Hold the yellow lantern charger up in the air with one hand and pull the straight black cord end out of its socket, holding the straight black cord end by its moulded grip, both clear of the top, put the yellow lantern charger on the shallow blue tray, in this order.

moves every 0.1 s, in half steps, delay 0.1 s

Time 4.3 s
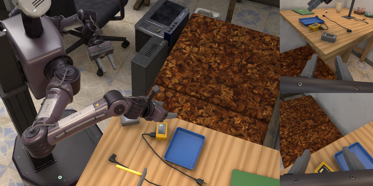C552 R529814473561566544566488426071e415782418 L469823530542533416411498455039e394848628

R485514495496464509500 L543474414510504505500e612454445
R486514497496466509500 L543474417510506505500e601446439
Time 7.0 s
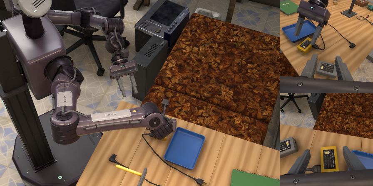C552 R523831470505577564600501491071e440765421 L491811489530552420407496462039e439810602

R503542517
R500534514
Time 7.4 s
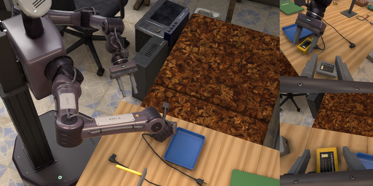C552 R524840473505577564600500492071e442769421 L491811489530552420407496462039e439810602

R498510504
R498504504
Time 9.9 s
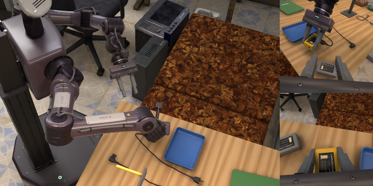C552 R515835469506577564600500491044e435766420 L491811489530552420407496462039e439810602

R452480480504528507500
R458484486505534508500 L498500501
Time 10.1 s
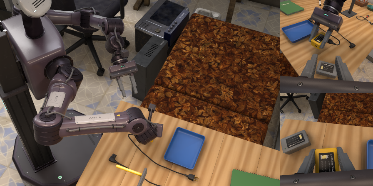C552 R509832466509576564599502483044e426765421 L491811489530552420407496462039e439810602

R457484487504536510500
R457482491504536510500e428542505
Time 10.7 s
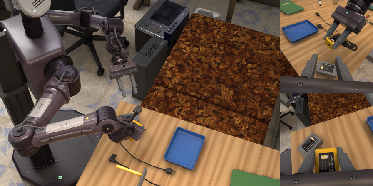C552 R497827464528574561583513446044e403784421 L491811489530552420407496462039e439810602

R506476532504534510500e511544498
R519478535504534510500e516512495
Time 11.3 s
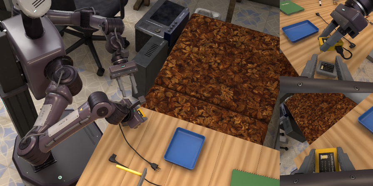C552 R503821474542576550554523419044e407799420 L491812489530552420407496462039e439810602

R524492520503528505500
R517492515502520503500
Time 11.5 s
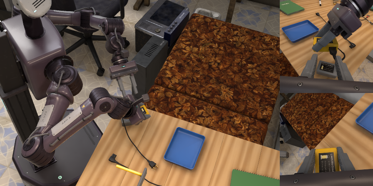C552 R507821477546576546544526414044e411798418 L491812489530552420407496462039e439810602

R511494510502512503500
R505496504501506502500
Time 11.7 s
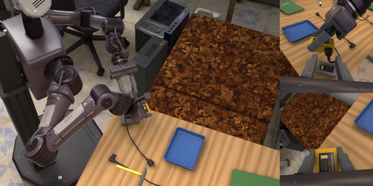C552 R508820478548576544538527412044e414797418 L491812489530552420407496462039e439810602

hold
R497498502
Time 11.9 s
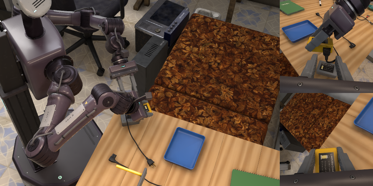C552 R509820478548576543536527411044e416797417 L491812489530552420407496462039e439810602

hold
L497498499500500500491
L500502496
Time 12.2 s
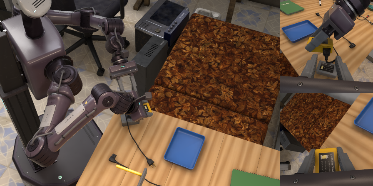C552 R509820478548576543536527411044e416797417 L491812489530552420407496462039e439810602

L501508490499500498500
R497498499500502500500 L503516482
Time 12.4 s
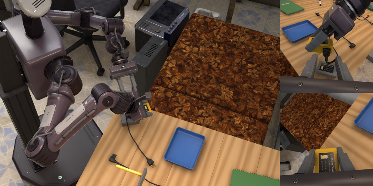C552 R509820479548576543536527411044e416797417 L491812489530552420407496462039e440810602

L504520476499498498500e503496489
Re504506500 L507518474e505484492
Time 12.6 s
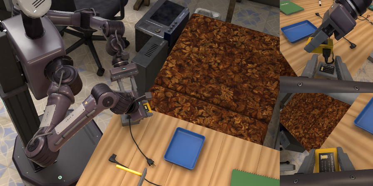C552 R509820478548576543536527411044e416797417 L492813487530552420407496462037e440811601

L507516477e505486490
L504512481
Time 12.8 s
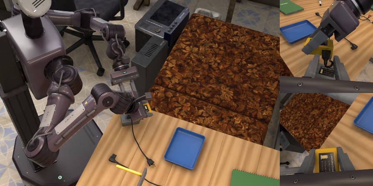C552 R509820478549576542535527410044e416797417 L493816484531551420408496462030e440809600

L503508486
R497496502 L501504490
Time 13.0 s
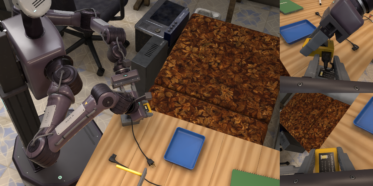C552 R509820478549576542535527410044e416798417 L494817481531551420408496462030e440809599

L499504494
hold
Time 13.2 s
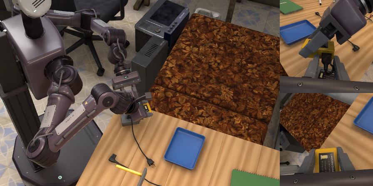C552 R509820478549576542535527410044e416798417 L494818480531551420408496462030e441809598

hold
L498498501500500500470
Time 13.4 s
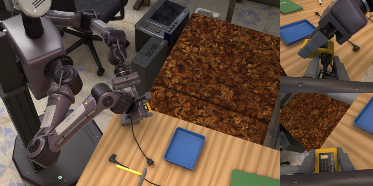C552 R509820478549576542535527410044e416798417 L494819480531551420408496462030e441809598

hold
hold
hold
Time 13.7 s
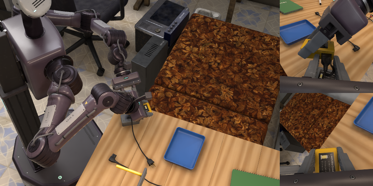C552 R509820479549576542535527410044e416798417 L494819480531551420408496462028e441809598

hold
hold
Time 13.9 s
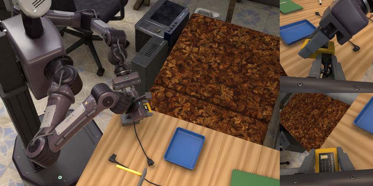C552 R509820478548576542535527410044e416798417 L495819480531551420408496462019e441809598

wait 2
L495496503
L494496506
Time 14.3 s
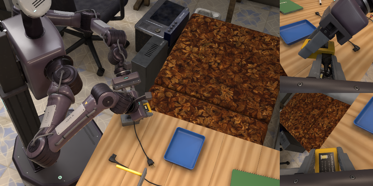C552 R509820478548576542535527410044e416798417 L495819480531551420408496461019e441809598

L495494510501502502500
L492494514
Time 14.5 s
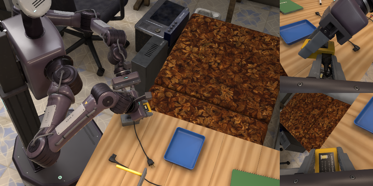C552 R509820479548577543535528411044e416798417 L494818480531551420408496461019e441809598

L491494515503502501500
L492492517
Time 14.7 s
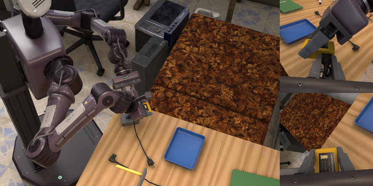C552 R509820479548576543535528411044e417798417 L494818481530552420408496462019e441809598

L491490520503502501500
L489490521
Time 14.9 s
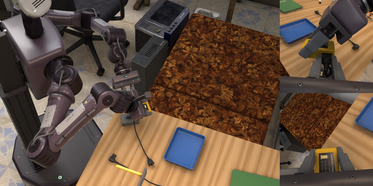C552 R509820480548577543534529411044e417798417 L494818482530553421407496462019e441808598

L491492520501502502500
L493494511
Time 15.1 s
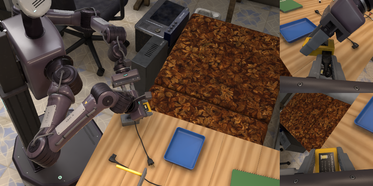C552 R509820479548577542535528410044e416798417 L493817483530553421407496463019e441808600

L496496505503500501500
L497498502
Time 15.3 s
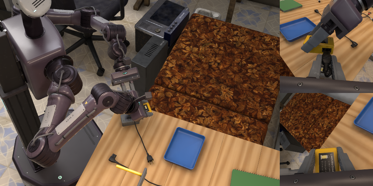C552 R509820479549576542535527411044e416798417 L493817485529554421407496463019e440807601

L497498502500500500500
hold
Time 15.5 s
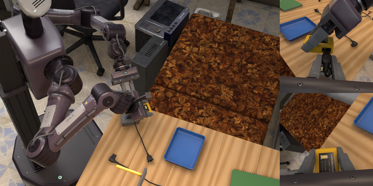C552 R509820478549576542535527410044e416798417 L493817485529555421407496463019e441807601

hold
hold
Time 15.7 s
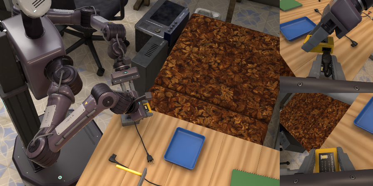C552 R509820478548576542535527410044e416798417 L492817485529554421407496463019e440807601

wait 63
R499498498 L500500500
R504500488 L508504497499500498500
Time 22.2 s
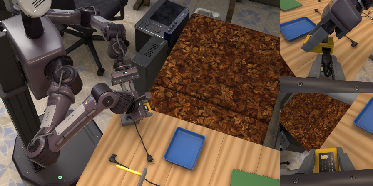C552 R509820478548576542535527410044e416798417 L492817485529554421407496463019e440807601

R516504476499502498500 L519510493496500498500
R536506459493512497500 L539524487492498495500
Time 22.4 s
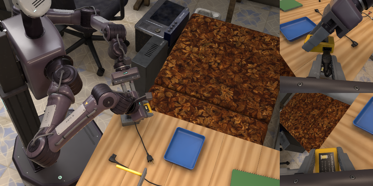C552 R510820477549576542535527410044e416797417 L493817485529554421407496463019e441807600

R556506446489524497500e516454492 L553534483490498492500
R572506441486530497500 L558544483489498490500
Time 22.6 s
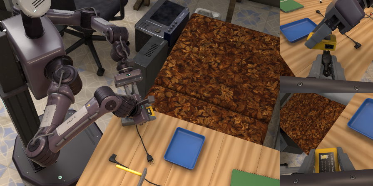C552 R514821473551577539532525409044e417796417 L498820483530552420407496463019e440809599

R578506440483530496500 L554548485488496491500
R579508441482530494500 L542550488489496493500e498516489
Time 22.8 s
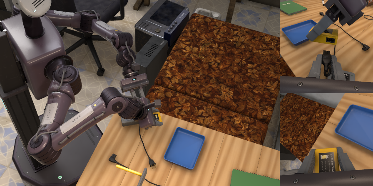C552 R520822468554578532525522406044e420790416 L503823482531549419407498463019e440811597

R579510441482532494500 L530548491491498494500e501502494
R577516442485532495500 L518544496e502496496
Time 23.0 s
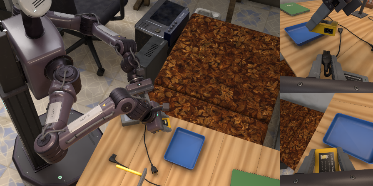C552 R531824460559579518512514402044e426787416 L510831480534543417408499461019e440813596

R575522446485532495500 L511540498496500498500e502494496
R563528454485528495500 L506532499e501496494
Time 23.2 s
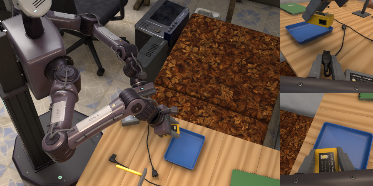C552 R540826454561579507500509400044e433785416 L512836479535541416408499461019e440813596

R549528462488522496500 L502526499e500498496
R534522474492514495500 L497518499e501498494
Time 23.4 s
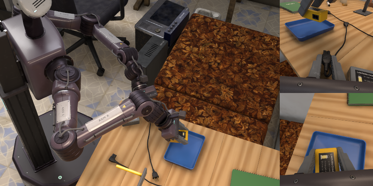C552 R546828450562578498492505400044e440784417 L513839479535540416408500461019e440812596

R518516484496506498500 L498510501502500499519e501496494
L497504502e501494497
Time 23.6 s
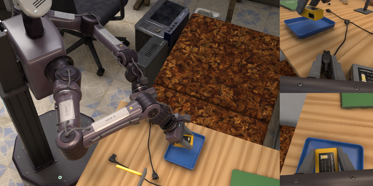C552 R552832446563577490484500401044e443784417 L514842479535540415408499461019e440812596

R499500498 L496500500500500500500
hold
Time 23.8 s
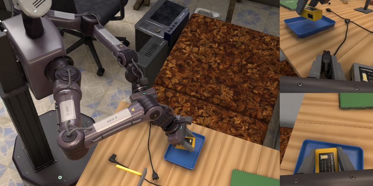C552 R553833445563577489484500401044e444784418 L514843479535540416408500461019e440812596

hold
hold
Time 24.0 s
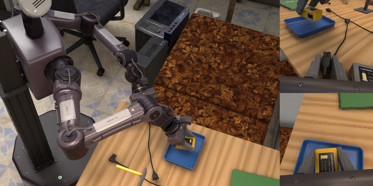C552 R553833445563577489484500401044e444784418 L514843479535540416408500461031e440812596

hold
hold
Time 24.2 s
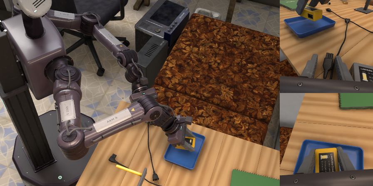C552 R553833445563577489484500401044e444784418 L514843479535540416408500461038e440812596

R494500501 L497492502
R493506500 L496484505
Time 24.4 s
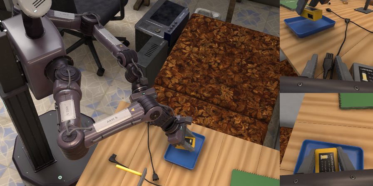C552 R553833445563577489484500401044e444784418 L514843479535540416408500461038e440812596

R492514498 L495470510
R493520500 L491458515
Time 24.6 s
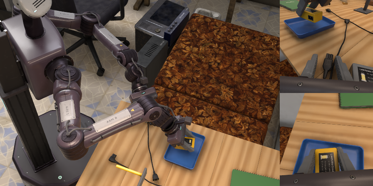C552 R553834445563577489484500401044e443784417 L513841479535540416408500461038e440811597

R494520501 L489446524
R496518500 L486440530
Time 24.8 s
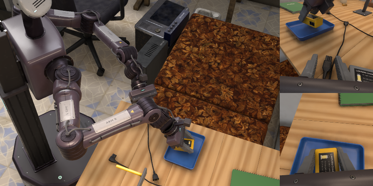C552 R552837445563577489484500401044e442784417 L513837481535540416408500461038e440809599

R496514500 L485442533
R497510499 L484452531
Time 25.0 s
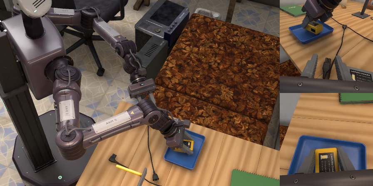C552 R552839445563577489484500401044e442783417 L511831484536540416408500461038e440807603

R497506499 L489466524
R497504499 L492478517
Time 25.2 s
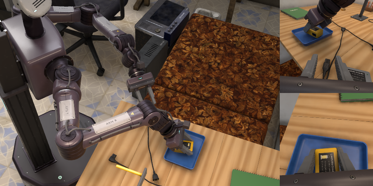C552 R552840445564576489484500401044e442783417 L510825488536540416408500461038e440805606

hold
hold
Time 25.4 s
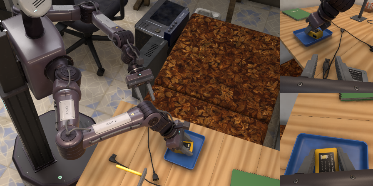C552 R552841445563577489484500401044e442783417 L509823489535540416408500461038e439804608

hold
hold
R497498502500500500520
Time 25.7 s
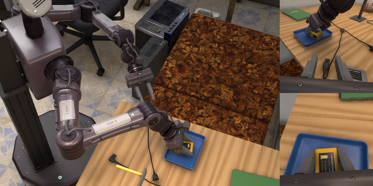C552 R552842445563577489484500401044e442783417 L509823490535540416408500461038e439804608

hold
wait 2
R498496501
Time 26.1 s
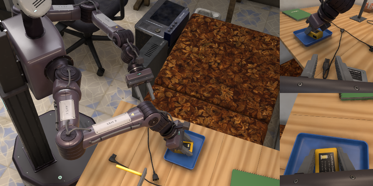C552 R552842445563577489484500401046e442783417 L509823490535540416408500461038e439804608

hold
hold
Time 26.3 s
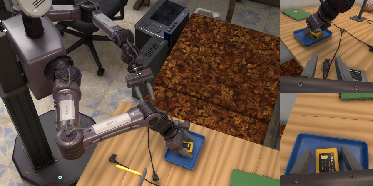C552 R552841445563577489484500401064e442783417 L509823490535540416408500461038e439804608

R496490500
R494480501
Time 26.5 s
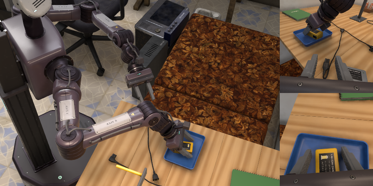C552 R552841445563577489484500401064e442783417 L509823490535540416408500461038e439804608

R489466502
R487452501
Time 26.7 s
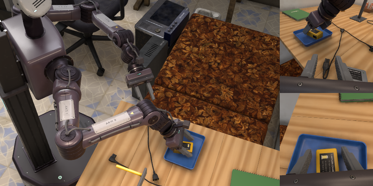C552 R551839445563577490484500401064e442783417 L509823490535540416408500461038e439804608

R480438503
R475428506
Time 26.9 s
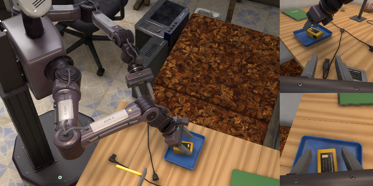C552 R551835445563577489484500401064e441783417 L509823490535540416408500461038e439804608

R475428506
R475438506e495476503
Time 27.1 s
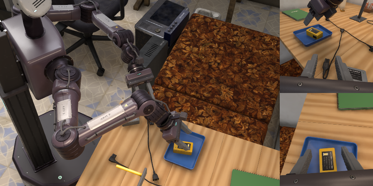C552 R547825445564576489484500401064e440782417 L509823490535540416408500461038e439804608

R480456503e493470504
R485472502e495478503
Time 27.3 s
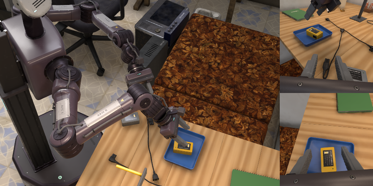C552 R545819446563577489484500401064e439780417 L509823490535540416408500461038e439804608

hold
hold
